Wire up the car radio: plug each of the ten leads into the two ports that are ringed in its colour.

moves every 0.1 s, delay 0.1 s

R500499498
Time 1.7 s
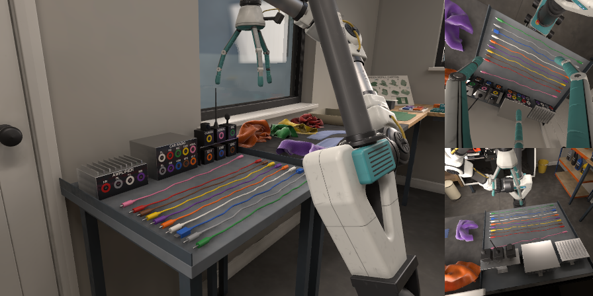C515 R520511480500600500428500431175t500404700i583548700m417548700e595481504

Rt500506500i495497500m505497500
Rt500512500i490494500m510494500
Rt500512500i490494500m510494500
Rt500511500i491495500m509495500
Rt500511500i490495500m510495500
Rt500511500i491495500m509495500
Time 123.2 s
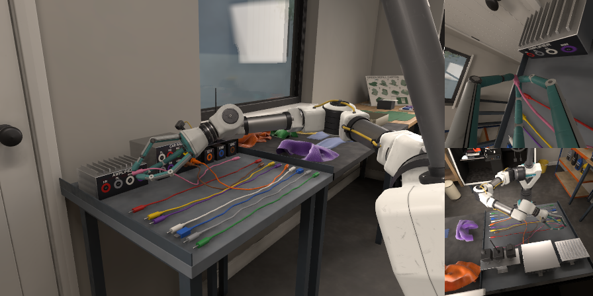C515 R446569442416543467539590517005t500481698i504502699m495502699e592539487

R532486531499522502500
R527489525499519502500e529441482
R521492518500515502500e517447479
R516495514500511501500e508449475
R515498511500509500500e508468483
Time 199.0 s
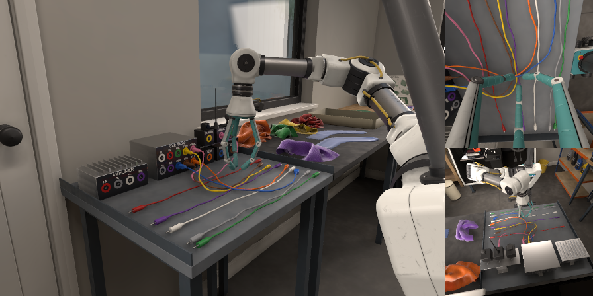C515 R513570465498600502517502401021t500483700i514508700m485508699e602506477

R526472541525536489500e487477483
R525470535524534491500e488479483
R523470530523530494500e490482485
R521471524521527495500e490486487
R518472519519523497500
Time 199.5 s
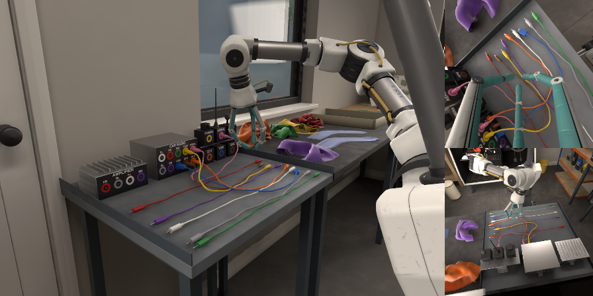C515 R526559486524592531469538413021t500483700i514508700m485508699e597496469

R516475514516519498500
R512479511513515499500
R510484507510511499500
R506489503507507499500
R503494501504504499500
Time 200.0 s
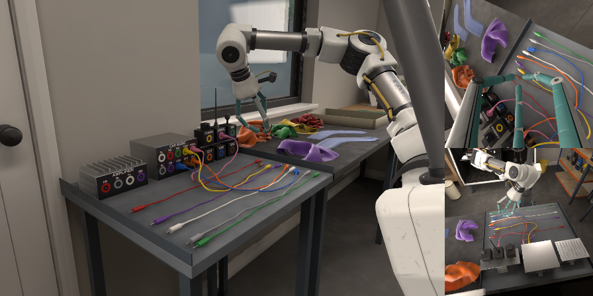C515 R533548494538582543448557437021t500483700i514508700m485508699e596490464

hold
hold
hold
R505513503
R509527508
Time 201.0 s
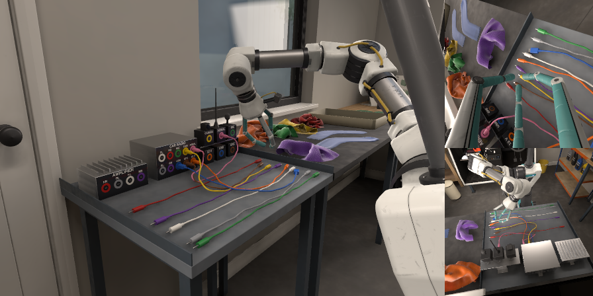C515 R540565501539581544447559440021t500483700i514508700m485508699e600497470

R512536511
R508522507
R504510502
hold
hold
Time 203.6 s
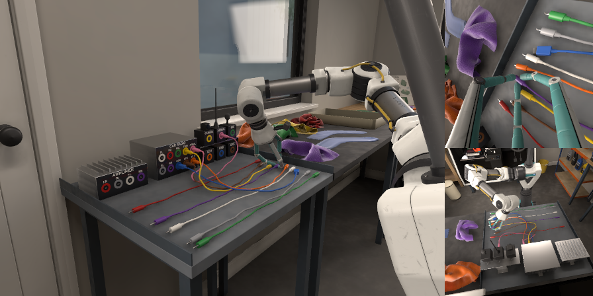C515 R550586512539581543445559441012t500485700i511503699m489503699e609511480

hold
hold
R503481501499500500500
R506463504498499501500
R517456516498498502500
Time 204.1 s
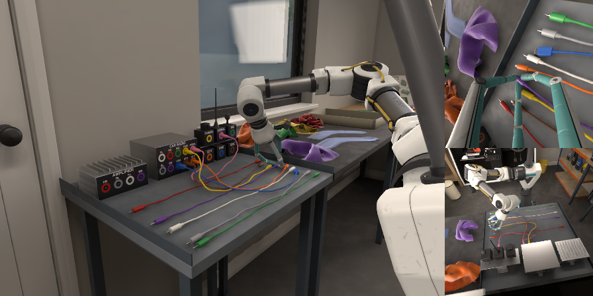C515 R550584513540581543445558440011t500489699i512505699m490504699e610511480

R527467526498498502500
R527494528498498502500e528515506
R519514520498499501500e519522509
R509516509
R503509502
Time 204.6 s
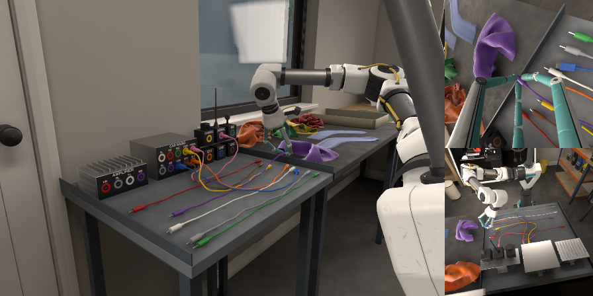C515 R559578522536584541445554437010t500490699i512506699m490505699e621512480

Ri497499500
hold
hold
Ri497499499
R499502498503500498500i498500500m502500500
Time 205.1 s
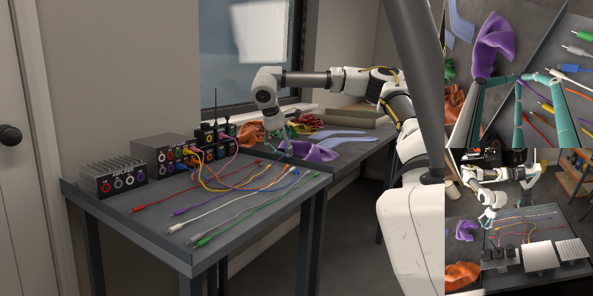C515 R559579522536584541445555437010t500489699i512506699m490504699e622514481

R497505495508500493500t500501500i500500499m500501500
R496508493514500488500t500499500i501501500m499501500
R495511492516500485500t500498500i502501500m498501500
R496511493517500484500t500499500i502502501m498501500
R497510494517500485500t500500499i503502500m497502500
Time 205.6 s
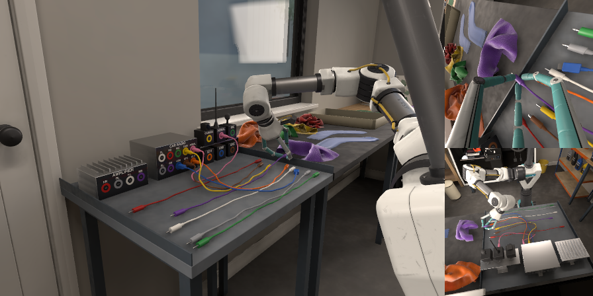C515 R559581521547571553453571447016t500484700i513506699m488505699e614512480

R498508495515500488500i501501500
R500505497509500492500m499501500
Rt500505499
Rt500506499
Rt500501500i496499500m505499500
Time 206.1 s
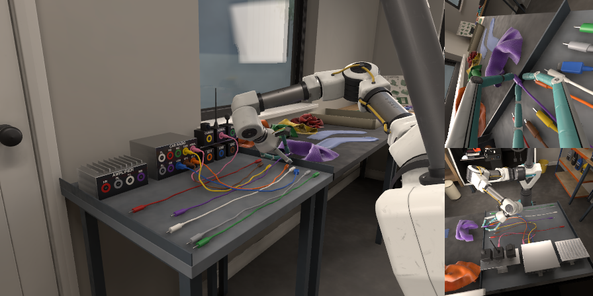C515 R559582521555554563464584459021t500481700i515507699m486507699e603511479

Rt500499500
Ri496498500m505498500
Rt500501500i496498500m504498500
Rt500501500i496498500m504497500
Ri496498500m504497500
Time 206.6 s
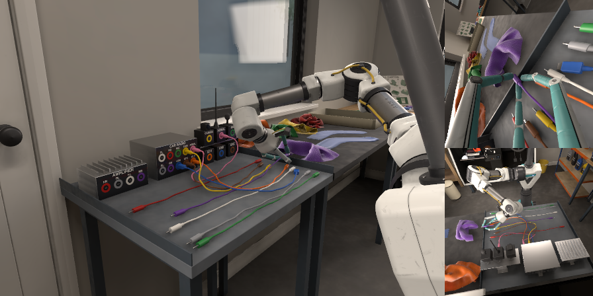C515 R559582521555554563464584459014t500479700i509505699m492505699e603511479

Ri496498500m504497500
Ri496498500m501500500
Ri496497500
Rt500505499i497498499m505497498
Rt500510497i493495496m511494496
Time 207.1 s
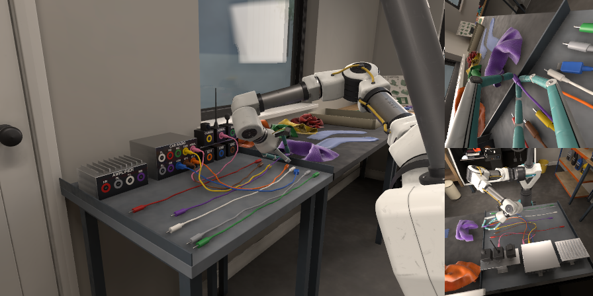C515 R559582521555554563464584459010t500479700i505503700m494503700e603511479

Ri493495496
R500499498501500500500i492496496m509495496
R499499498502500499500
R499498498503500497500t500508498
R499494498504500496500
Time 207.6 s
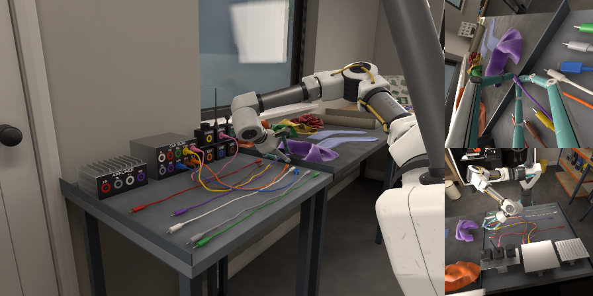C515 R559582521556553564465585460007t500480700i505503699m496503700e602511479

R499492498504500497500
R500493498
hold
hold
hold
hold
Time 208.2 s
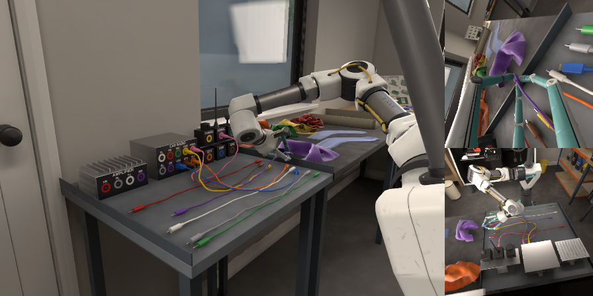C515 R559580521557549566468587463007t500481699i505503699m496503699e600510479

R493492493501493499500t500511497i487493495m513491494
R486486487502485498500t500513496i484491493m516489492e500489494
R476480480503479498500t500513495i484491492e499482490
R470477477503478498500t500514495i483491492m517489491
R465478475503478499500
R462479474502479499500t500513496
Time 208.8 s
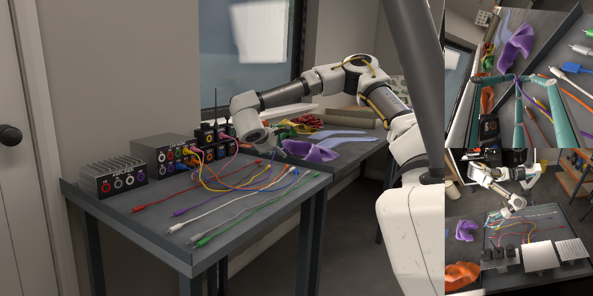C515 R549574516541545579479589460005t500482699i505502699m496502699e599503474

R461481474503479499500
R460482474503479499500
R460486473503478499500e489488489
R459487474503478500500
R459489474503478500500
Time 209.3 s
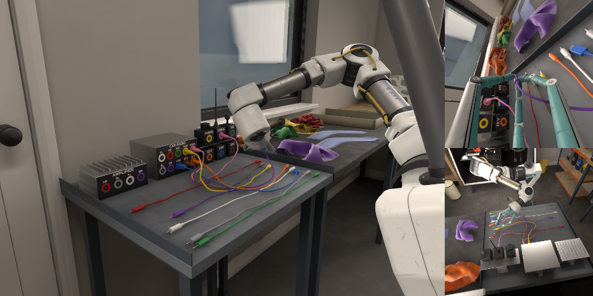C515 R532567507517542589492591459005t500482699i505502699m496502699e595499470

R458492474503478500500
R458494475503478500500
R458495475503478501500
R458498475503478501500e494507504
R458500476503478501500e494513508
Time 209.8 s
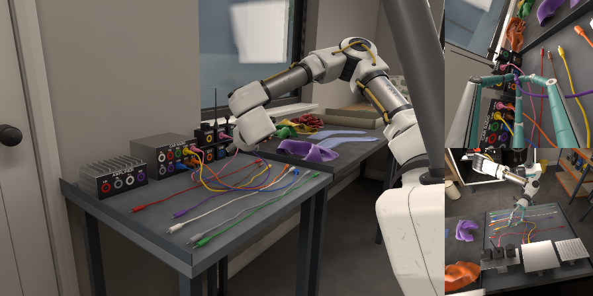C515 R512563496487538592505593463005t500482699i505502699m496502699e591495467

R458503477503478501500e494513508
R457505479503478502500e494509505
R457508479503478502500
R458512480503477502500
R459517483503477502500
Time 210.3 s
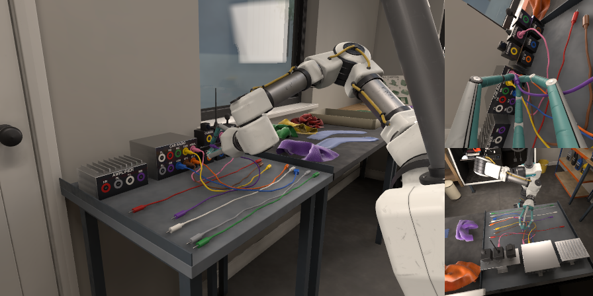C515 R491565486458533584514594470005t500482699i505502699m496502699e588499468

R461522486503478502500e495519511
R464527490503479502500e497521513
R469531493502480502500e498522513
R476531499501486502500
R483527502
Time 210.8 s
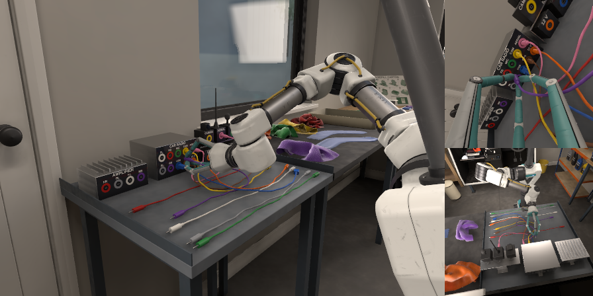C515 R472575480432529568520596480005t500482699i505502699m496502699e585506472

R490518502
hold
hold
hold
hold
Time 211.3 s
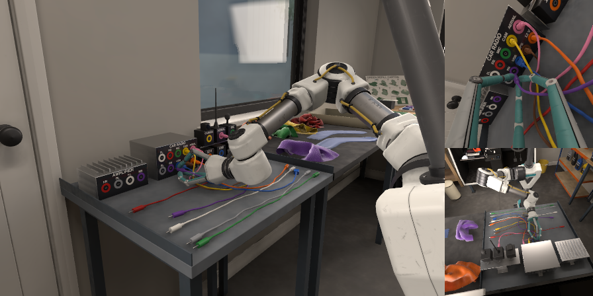C515 R468582481428527563520596482005t500482699i505502699m497502699e583511475

R495502502500502500500
R491503504500504500500
R488503506500504500500
R490501506
R493500505500501500500e495503499
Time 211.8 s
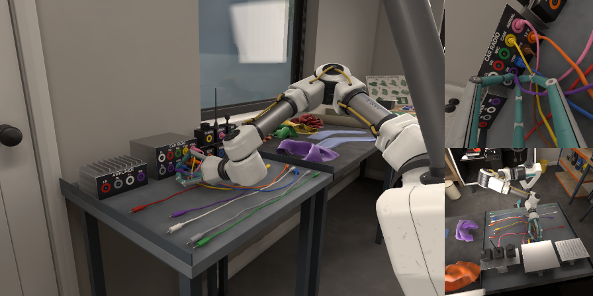C515 R465583482430528566520596481005t500482699i505501699m497502699e579512474

R494500504
R495500503
R495499503
R496500503
R495500503
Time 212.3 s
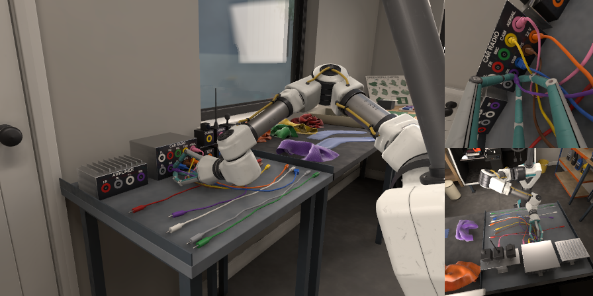C515 R463584484431528566520596481005t500482699i505501699m497502699e578513474

R494500504
R493500506
hold
R496501503t500514496m517490492
hold
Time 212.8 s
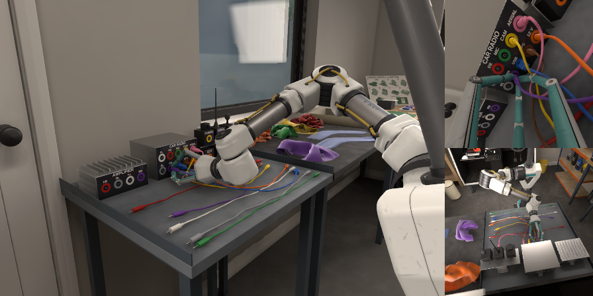C515 R461584486430528566520596481005t500482698i505502699m497502699e577514474

hold
R496501504t500520493i476487487m524486487
R494501505t500523492i473485485m528484485
R493501507i472485485
R493501507
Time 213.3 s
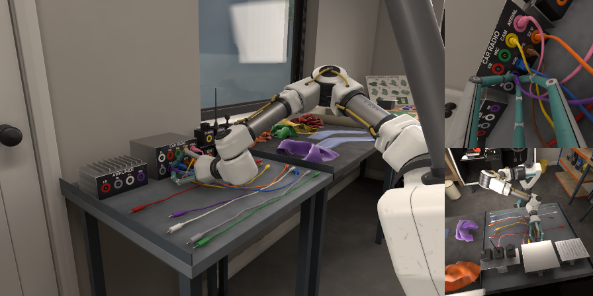C515 R461584486430528566520596481004t500484698i505502699m497503699e577514474

R493501507
Rm528482484
hold
hold
hold
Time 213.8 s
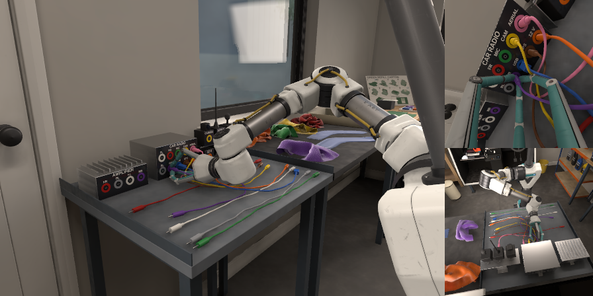C515 R460583487430527566520596481004t500484697i505502699m497503699e577514474

R498501501e499499499
R500500499
R501500498
R502500497
hold
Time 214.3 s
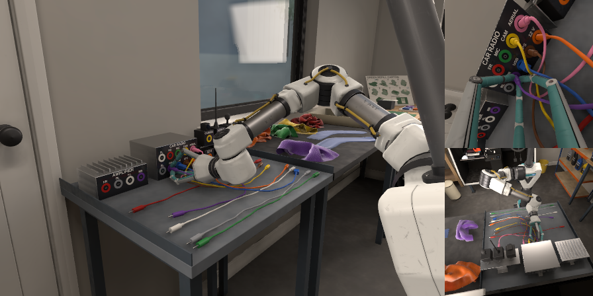C515 R460583487430527566520596481004t500484698i505502699m497503699e577513473

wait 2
Rt500520494i475486487m524485487
Rt500512497i489494494m510493494
Rt500503500i504503499m494502499
Rt500500501i510506500m488506500
Rt500500501i511506501m489505501
Rt500501501i510506502
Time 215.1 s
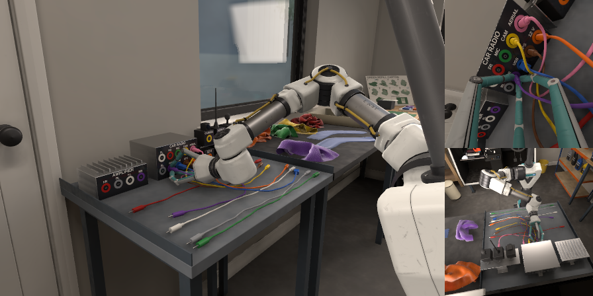C515 R460583486430528566520596481014t500482699i509504698m489506698e577513473

R501498499i508506502m498501501
R501494499i508507502
R501493499t500502500i507507502
R501494499
hold
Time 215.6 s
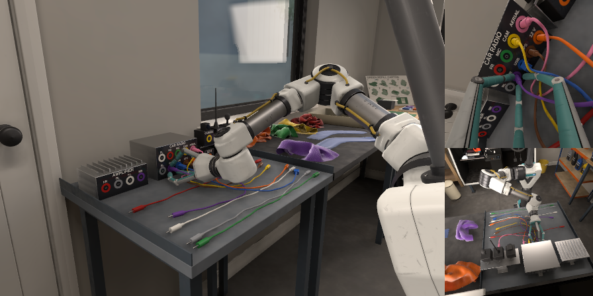C515 R460582486430528566520596481022t500483700i515509699m485508700e578513473

hold
Rt500499500
Ri503501501
R504492497i502500501
R511480495i502499500
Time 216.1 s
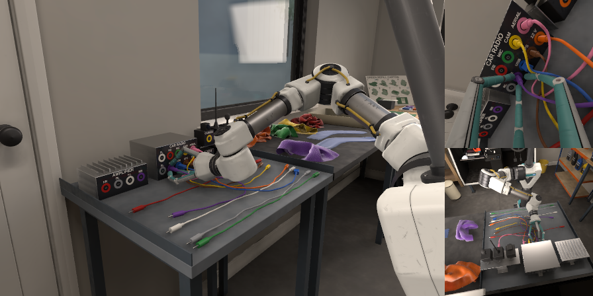C515 R461582486430528566520596480023t500483700i517511700m485508700e578512473

R521470492499504499500e516483497
R531466491497510497500i502497500e512476490
R537469491495516495500i503495500
R541474492494519494500i502495500
R544481493493521494500
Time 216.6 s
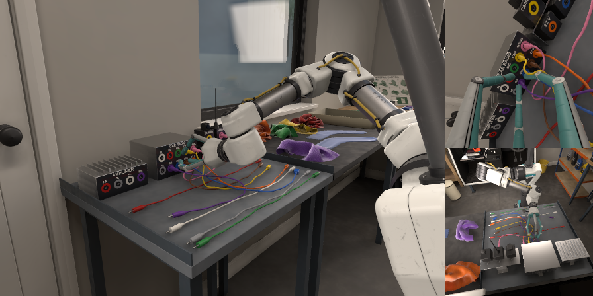C515 R474570484442534574520594473023t500483700i518509700m485508700e584502470

R545485495492521494500i499498499e504487492
R546488496491521495500i499498499e506488493
R546490497491521495500i498500500
R546493497491521496500i498501500
R546495498491521496500
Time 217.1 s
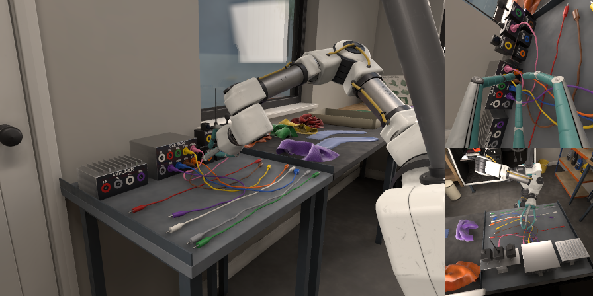C515 R494566483467546582516589457022t500483700i516507699m485508700e587497467

R546497499491521497500
R547498500491522498500
R547500500491522499500e514501505
R547501501491521499500
R547501501491521499500
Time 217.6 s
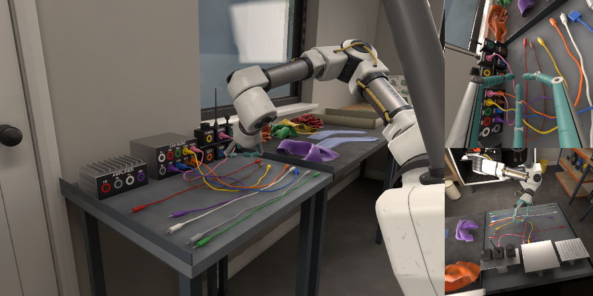C515 R519567484497560580501580440021t500483700i515508699m485508700e594497469

R547502502491521500500
R547504502491521501500
R547506502491521502500
R547507502491521502500
R547508503491521502500
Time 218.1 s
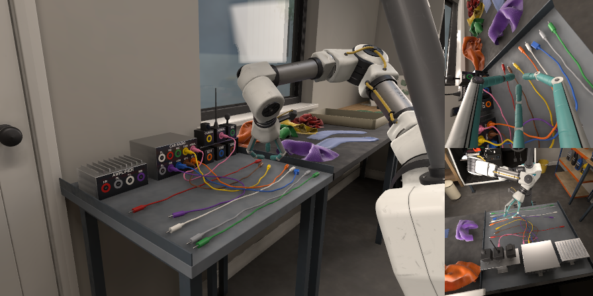C515 R541570484519570569480571433021t500483700i515508699m485508700e605501474

R547510503491521503500e534516511
R547511503491521503500
R544512503492520504500
R540512503493518504500
R531510502495513503500
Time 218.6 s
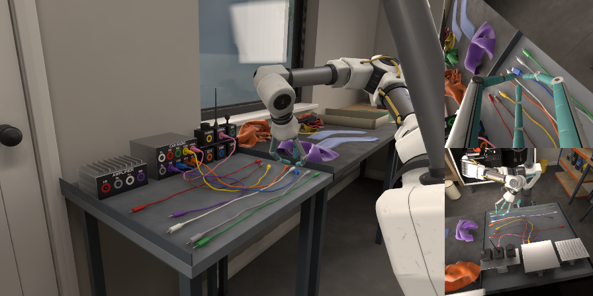C515 R560575485533579552458562433021t500483700i515508699m485508700e617507477

R518505500
R507501499499503500500
hold
hold
R506502508
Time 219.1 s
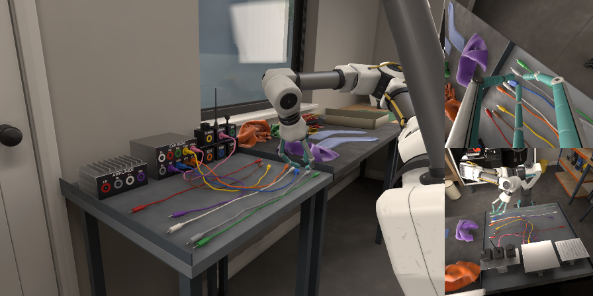C515 R566577485536581546451558435021t500483700i515508699m485508700e625511479

R513505517
R517510521
R515513518
R509514511
R504514504e505507502
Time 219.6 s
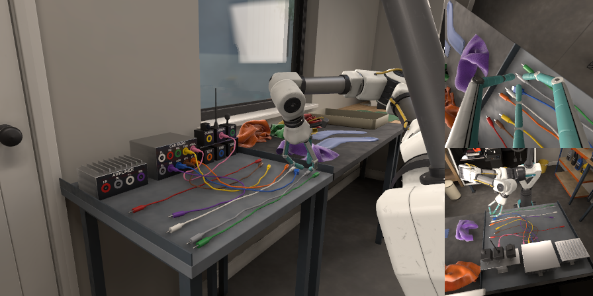C515 R571581492536581546451558435021t500483700i515508699m485508700e631516480

R501512500
R500511498
R500509499
R500507499m498504501
R500505500m495508502
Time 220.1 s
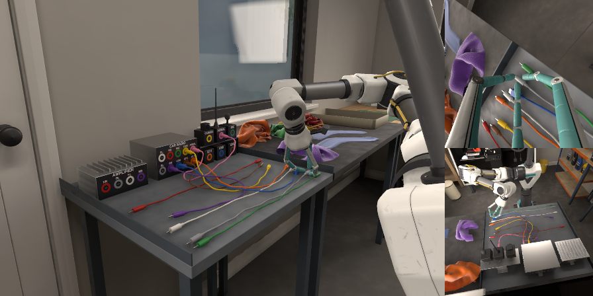C515 R572586493535581546451558436015t500483700i514506699m490501697e632518481

Rt500506499i497500501m502504502
hold
Rt500506500i497501501m501504503
Rt500502499i497502500m500505501
Rm501504500
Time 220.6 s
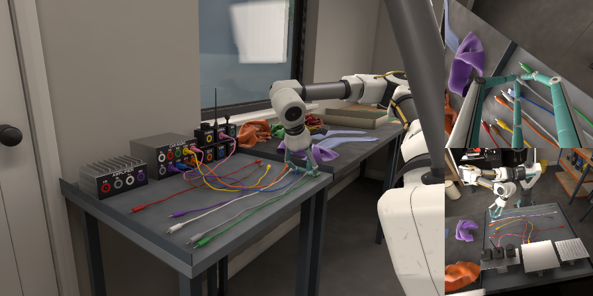C515 R572586493535581546451558436010t500487700i513504699m492500698e632518481

hold
hold
hold
R502482502500501500500
R505463506499502501500e509491493
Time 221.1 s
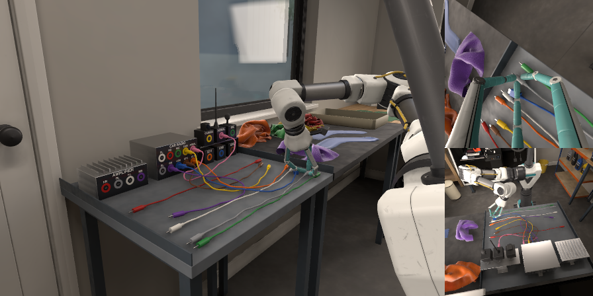C515 R572586493535581546451558435010t500487699i513504699m492500697e632518481

R515457518498504502500i497500499e524492490
R525468528498504502500t500501500e533499490
R526494528498504502500e530515497
R519513521498503501500t500502501i498499501m502499501e520523503
R509516509t500503501e509520505
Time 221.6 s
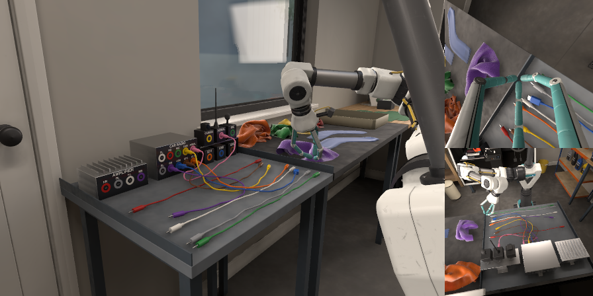C515 R580577503535584541445554436007t500489699i509506698m493504698e643519478

R503509503500501500500t500503501i498498501m502499501
R500501499t500505500i497498500m503498500
Rt500505500i496497500m504498500
Rt500505500i496498500
Ri496498500m503498500
R499498499t500506497i494496497m507496497
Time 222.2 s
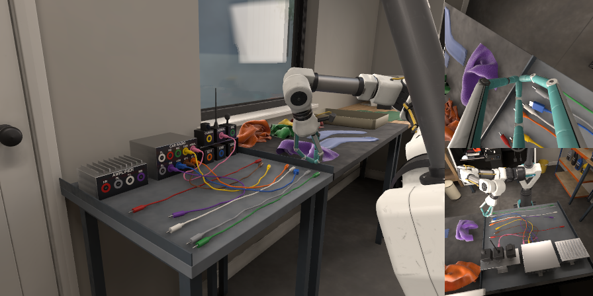C515 R581580504536584541445554437000t500494700i506504700m495503700e644522479

R494494500496500503500t500507497i493496497m508495497
R487490501492500507500i493496497e499508503
R478493503489500510500e496510505
R473500503488500511500
R476509503488500511500
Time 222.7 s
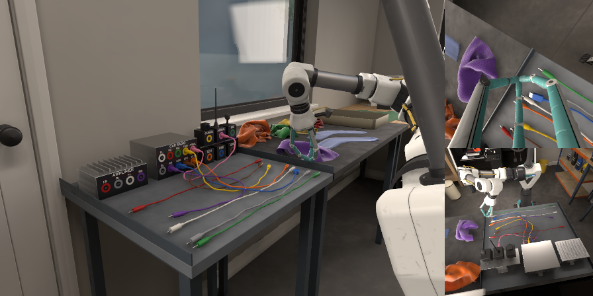C515 R575578504529590533441544432000t500495700i505503700m496503700e643523479

R484514501489500511500
R493517500492500508500t500506498m507496497
R497516499
R496511496
R495506493
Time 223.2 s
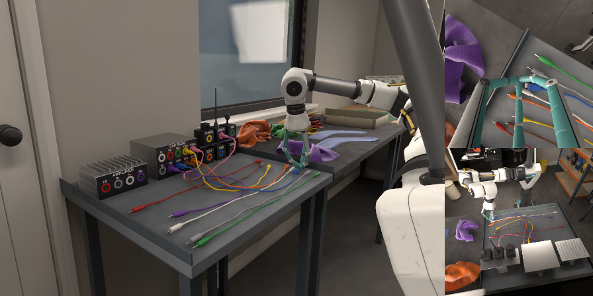C515 R569586504518596520437527428000t500495700i505503700m496503700e643528481

R492501489
R490499486t500505498
R488499485
R488499484
R489499485
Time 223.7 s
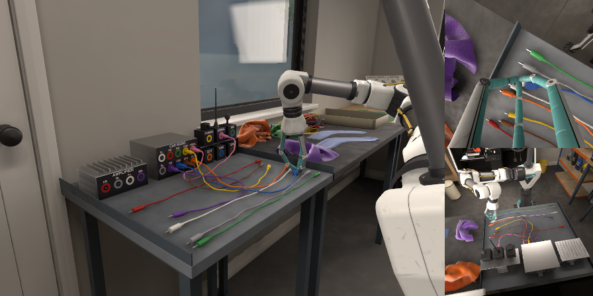C515 R565586500518596521437528428000t500495700i505503700m496503700e641527481

R491498487m506497497e492493500
R494493492e495495500
R498487496501500500500t500505498i494496498e498495499
R501481495505499496500t500501498i497498498m503499498e493491499
R501479490509498492500t500493499i504502499m495503499e485483498
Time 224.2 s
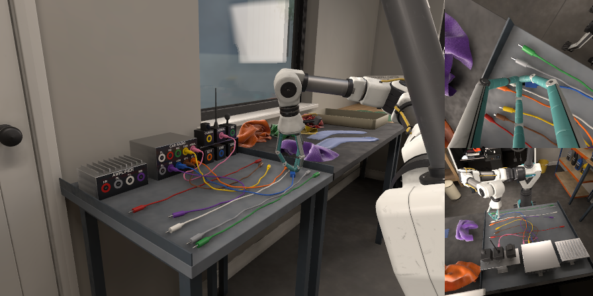C515 R562584496518596521437528428000t500495700i505503700m495504700e637524481

R502479480513498489500t500488500i509505500m490506500
R504483472514498488500t500489501m490506501
R507490470515497488500
R506498472515497488500i502501500m498501500e474481496
R505502481510498491500e479488497
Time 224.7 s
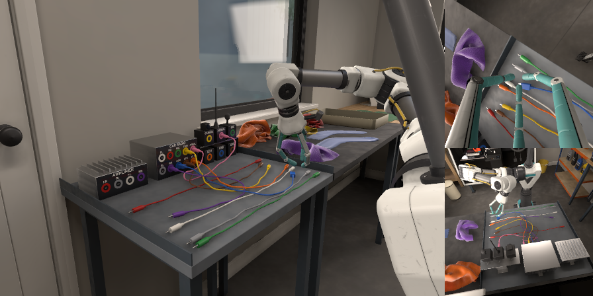C515 R565577487533584542447554434022t500482699i514508700m485510700e627513480

Re490493498
R501500496
R501499498500500500500t500501500m500499500
hold
hold
hold
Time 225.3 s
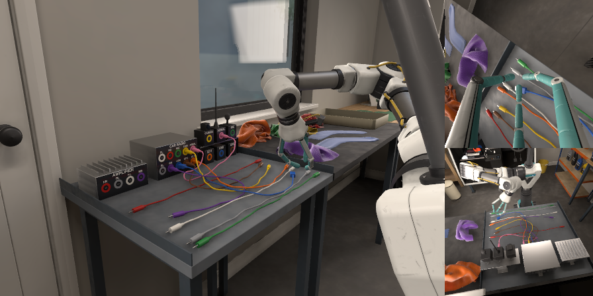C515 R566577485536581546450559436021t500483699i514508700m485509699e624511479

R507501508500501500500
R514504517500502500500
R518510522
R516513519500502500500
R509515511
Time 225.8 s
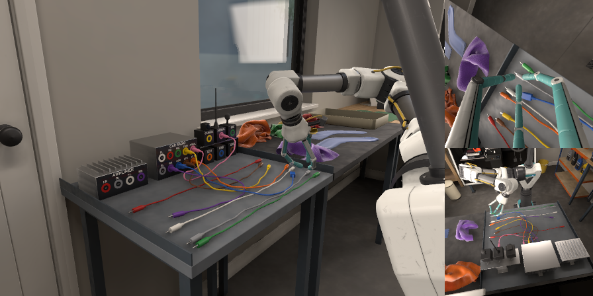C515 R570580491537581545449558437021t500483699i514508700m485509699e629514480

R504514504
R501513500501500500500
R500511498
R500508498
R500505499
